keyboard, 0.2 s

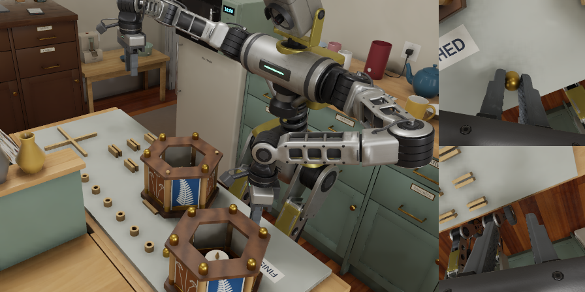R -236 503 1245, 0 100 0, -52 0 86, 34. L 144 679 777, 0 100 0, -2 0 100, 17. Base. Camera 735, 4 52 85, 100 -8 0

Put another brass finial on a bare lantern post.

L> a10 r36 w14 x8
